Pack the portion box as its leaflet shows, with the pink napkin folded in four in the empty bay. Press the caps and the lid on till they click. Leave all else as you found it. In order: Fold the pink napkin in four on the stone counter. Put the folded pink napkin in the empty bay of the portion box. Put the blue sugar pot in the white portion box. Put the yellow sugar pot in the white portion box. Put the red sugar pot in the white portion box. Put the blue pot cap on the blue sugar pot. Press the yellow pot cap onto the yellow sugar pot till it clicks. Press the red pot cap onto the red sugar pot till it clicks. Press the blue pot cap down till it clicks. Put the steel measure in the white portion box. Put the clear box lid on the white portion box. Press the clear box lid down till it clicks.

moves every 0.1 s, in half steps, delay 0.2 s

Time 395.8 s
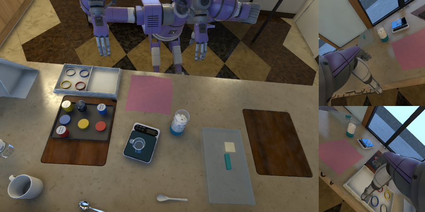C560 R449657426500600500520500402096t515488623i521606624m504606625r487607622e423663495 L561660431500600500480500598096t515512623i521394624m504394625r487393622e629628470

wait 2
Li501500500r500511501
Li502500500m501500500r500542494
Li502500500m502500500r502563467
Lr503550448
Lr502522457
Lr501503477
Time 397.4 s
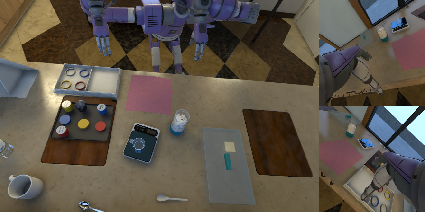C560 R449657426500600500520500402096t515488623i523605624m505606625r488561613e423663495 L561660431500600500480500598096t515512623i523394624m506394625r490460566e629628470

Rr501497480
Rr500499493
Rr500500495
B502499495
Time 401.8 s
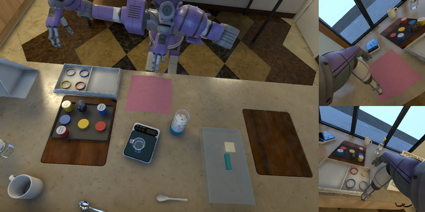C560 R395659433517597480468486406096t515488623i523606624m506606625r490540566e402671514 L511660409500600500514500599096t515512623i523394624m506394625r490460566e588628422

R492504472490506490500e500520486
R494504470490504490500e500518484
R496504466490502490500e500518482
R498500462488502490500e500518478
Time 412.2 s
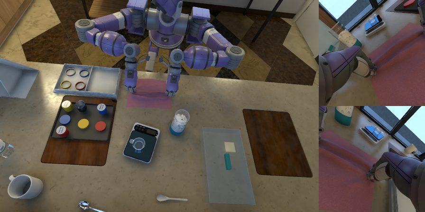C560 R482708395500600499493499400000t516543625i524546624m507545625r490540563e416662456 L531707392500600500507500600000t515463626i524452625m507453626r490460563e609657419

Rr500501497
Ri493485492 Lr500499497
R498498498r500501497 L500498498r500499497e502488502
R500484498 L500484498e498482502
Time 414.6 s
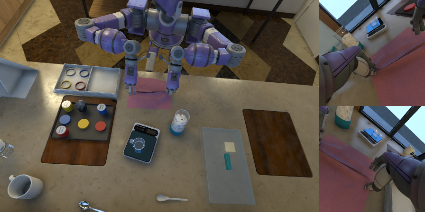C560 R483702395500600499493499400053t516513624i524580626m506582625r490540566e417660455 L531702391500600500507500600000t516462626i525452625m507453626r490457556e609654419

hold
hold
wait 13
R498508500
R498520500
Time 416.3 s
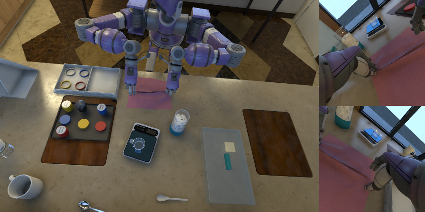C560 R483702395500600499493499400054t515513625i524582625m507582625r490540566e417660455 L531702391500600500507500600000t516462626i525452625m507453626r490457556e609654419

R498530500
R498532500
R498526500
R498514500
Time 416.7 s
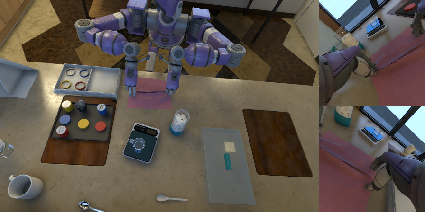C560 R482707395500600500493500400054t515513625i524582625m507582625r490540566e417662456 L531702391500600500507500600000t516462626i525452625m507453626r490457556e609654419

Rt500500499
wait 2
Rt500505500i500495500m500495500
hold
Ri500495500
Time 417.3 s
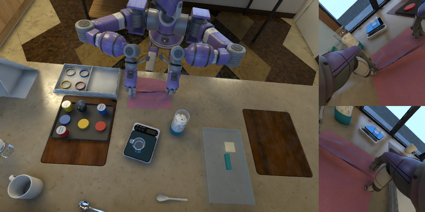C560 R482708395500600499493499400055t515512624i524581625m507581625r490540566e416663456 L531702392500600500507500600000t516462626i525452625m507453626r490457556e609654419

Rt500505500i500495500m500496500
Rt500505500i500495500m500496500
Ri500495500m500496500
Rt500505500i500495500m500496500
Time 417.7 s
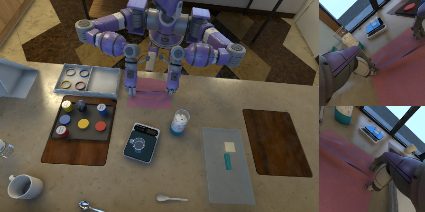C560 R482708395500600499493499400048t515513624i524576625m507576625r490540566e416663456 L531702392500600500507500600000t516462626i525452625m507453626r490457556e609654419

Ri499495500m500496500
Rt500505500i499495500m500496500
Rt500505500i500495500m500496500
Rt501505500i500495500m500496500
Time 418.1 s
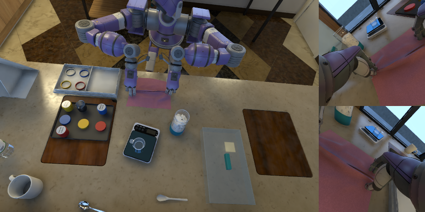C560 R482708395500600499493499400040t515516624i524570625m507571625r490540566e416663456 L531702392500600500507500600000t516462626i525452625m507453626r490457556e609654419

Rt501506500i500495500m500496500
Ri500495500m500496500
Rt500506500i500495500m500496500
Rt500506500i500495500m500496500
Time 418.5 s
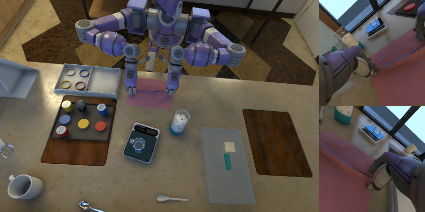C560 R482708395500600499493499400032t515518624i524564625m507566625r490540566e416663456 L531702392500600500507500600000t516462626i525452625m507453626r490457556e609654419

Rt500506500i500495500m500496500
Rt500507500i500495500m500496501
Rt500507500i500495500m500496501
Rt501508500i500495500m500495500
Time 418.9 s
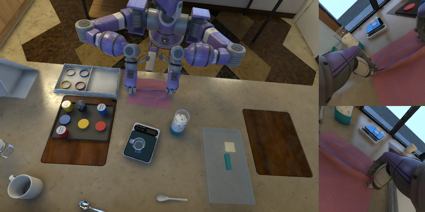C560 R482708395500600500493500400024t515520625i524558625m507561625r490540566e416663456 L531702392500600500507500600000t516462626i525452625m507453626r490457556e609654419

Rt501508500i500495500m500495500
Rt501509500i500495500m500495500
Rt501510499i500494499m500495500
Rt500511499m500494500
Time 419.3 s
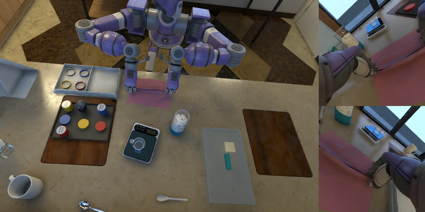C560 R482708395500600500493500400015t514524625i524552626m507555625r490540566e416663456 L531702392500600500507500600000t516462626i525452625m507453626r490457556e609654419

Rt500511499m500495500
hold
Rt501509499
Rt501509498i499499500m499497499
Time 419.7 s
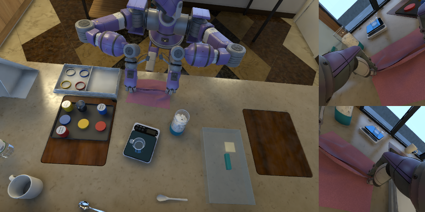C560 R482708395500600500493500400001t514531625i524546624m507548626r490540566e416663456 L531702392500600500507500600000t516462626i525452625m507453626r490457556e609654419

Rt503523492i497493497m498491495r500501498
Rt504535485i495487494m498485491r500500497
Rt505538481i494484492m499483489r500500497
Rm500485490r500500497
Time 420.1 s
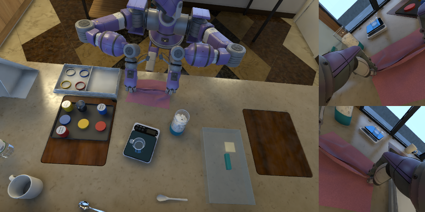C560 R482708395500600500493500400000t514534625i523547624m505547626r490540566e416663456 L531702392500600500507500600000t516462626i525452625m507453626r490457556e609654419

Rr500500497
Rr500500497
Rr500501497
Rr500501497
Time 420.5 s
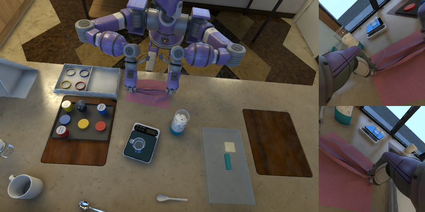C560 R482708395500600500493500400000t515535625i524546624m506546625r490540561e416663456 L531702392500600500507500600000t516462626i525452625m507453626r490457556e609654419

R500504500r500501497
R502488500r500501498
R502474500e504482498
R502468498r500501499e502478500
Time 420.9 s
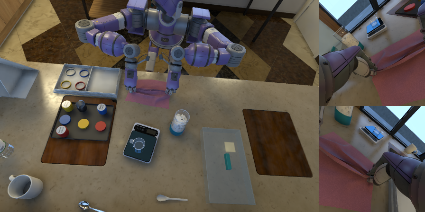C560 R482708395500600500493500400000t515535625i524546624m506546625r490541557e416663456 L531702392500600500507500600000t516462626i525452625m507453626r490457556e609654419

R502476500r500501499
hold
R500498500
hold
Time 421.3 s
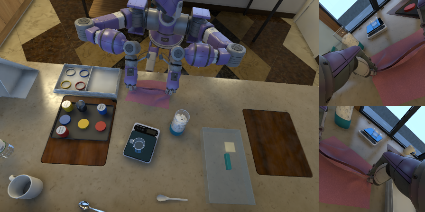C560 R483703395500600499493499400000t515535625i524546624m506546625r490543556e417660456 L531702391500600500507500600000t516462626i525452625m507453626r490457556e609653419

hold
hold
R500470506 L500470504
R500440512 L500440510
R502410516 L502410516
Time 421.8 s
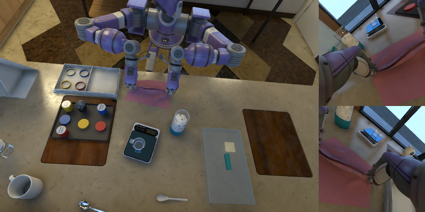C560 R483701396500600500493500400000t515535625i524546624m506546625r490543556e417659456 L531701392500600500507500600000t516462626i525452625m507453626r490457556e609653420

R502402518e508452504 L502402520
R502408516e508450506 L502408516
R500428510 L500428510e498460512
R500482494 L498482494e496484504
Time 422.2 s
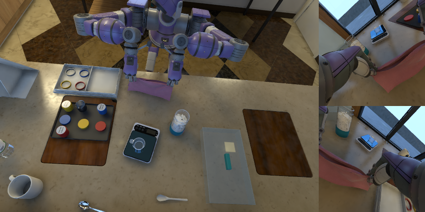C560 R483684399500600499492499400000t515535625i524546624m506546625r490543556e417653457 L531684395500600500507500600000t516462626i525452625m507453626r490457556e609646421

R498534476 L496534478
R496562460 L496564460
R496560450 L498562448
R496558444 L498558444
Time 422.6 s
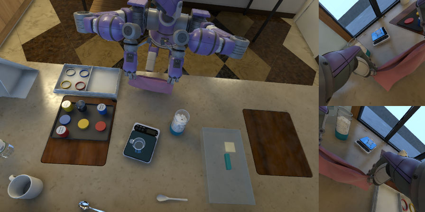C560 R483683396500600500493500400000t515535625i524546624m506546625r490543556e418649456 L531683393500600500507500600000t516462626i525452625m507453626r490457556e608643422

R496556440 L496554442
R496554438 L494554440
R496552442 L494552440
R496548446 L496550444e486522490
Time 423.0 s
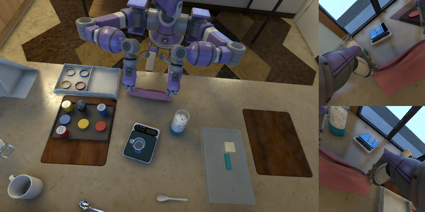C560 R482696383500600500493500400000t515535625i524546624m506546625r490543556e421657451 L530696380500600500507500600000t516462626i525452625m507453626r490457556e606652419

R496540452 L498540452
R496532462e512512486 L498530462
R498526470e512504488 L498524470
R498512482e506502494 L498514482
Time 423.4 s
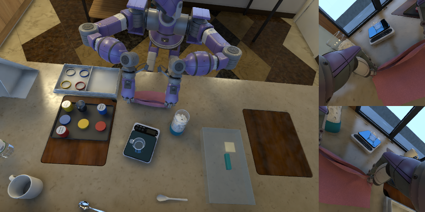C560 R481705373500600500493500400000t515535625i524546624m506546625r490543556e424662447 L529704369500600500507500600000t516462626i525452625m507453626r490457556e604657417

hold
hold
hold
L500498500
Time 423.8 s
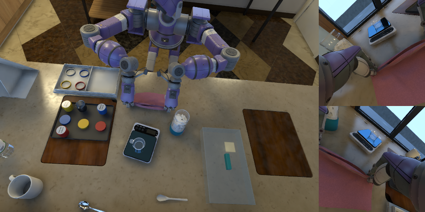C560 R481706371500600500493500400000t515535625i524546624m506546625r490543556e425662446 L529706367500600500507500600000t516462626i525452625m507453626r490457556e603658416

R500498500t504530486i496490495m499491492r500500501 Lt503471487i496508496m499508494r500501501
Rt501508496i500508501m501510499r500499505 L500498500t500503499i501484503m501481502r500502505
Rt500487500i501524502m501523501r500497507 Lt499535500i501458502m501459501r500504507
Rt499478501i499527501m500525501r500499506 Lt498546499i500459500m498454500r500502507
R502496500t499477501i499521499m500523500r500499505 L500494502i499473499m498472499r500501506
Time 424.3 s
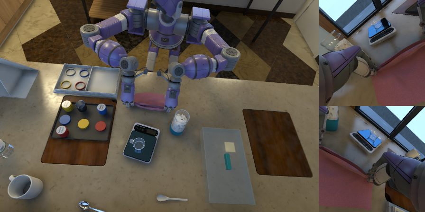C560 R481706371500600499493499400000t516537624i525549625m506549624r490543557e425662446 L529706367500600500507500600000t517460625i525448626m509449625r490458557e603657416

R504472500500498500500t500489500i499511499m500511500r500500504 L500468506t500516498i497485497m498486498
R508452502500492500500t500497500i500504499 L504438510
R516458506500472500500i500501500 L524418516i499495499
R524480508500452500500t500501500 L550416518500498500500e538458526
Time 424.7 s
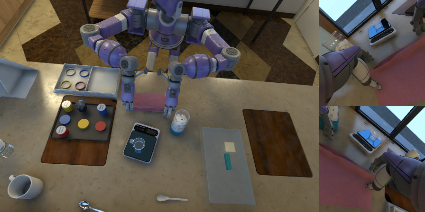C560 R481704371500600499493499400046t515516624i524576625m506577625r490541565e425661446 L529704368500600500507500600083t515504624i525407627m507405626r490460566e603656416

R530498510500440500500 L584440512500496500500
R532502510500438500500 L606470508500494500500
R532504510500440500500e500506500 L616490506502494500500
R534504510500440500500 L618492506502494500500
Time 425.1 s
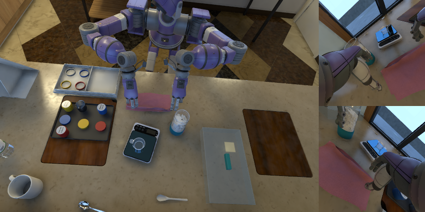C560 R486698373500600499527499404046t515516624i524577625m507577625r490541566e424661447 L541688371500600499505501600088t515505624i524401626m507402625r490460566e616650424

R534504510500440500500 L618492502500494498500
R534506510502440500500 L618494498500494498500
R532504508500438500500 L618494490500492500500
R532504510500440500500 L616496480502492500500
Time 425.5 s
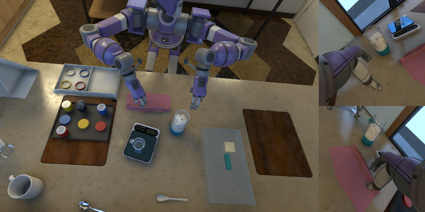C560 R492699375500600499560500420046t515516624i524577625m507577625r490541566e425662446 L562686372500600500502500600088t515505624i524402626m507402625r490460566e628653433

R532504510500438500500 L614498468500494500500e534510544
R532506510500440500500e534512472 L612498458500494500500e524506534
R532504508500442500500e538506470 L610500450500494500500e516506518
R528502508500450500500 L602500444500494498500e504502506
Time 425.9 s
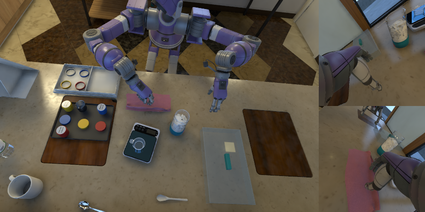C560 R499700377500600500588500452046t515516624i524577625m507577625r490541566e430666441 L586685368500600500497500600088t515505624i524402626m507402625r490460566e638656444

R522502506500460500500 L602504436
R514502504500472500500 L602502432498494498500
R508502502500484500500 L600504434498494500500
L598502436498494500500
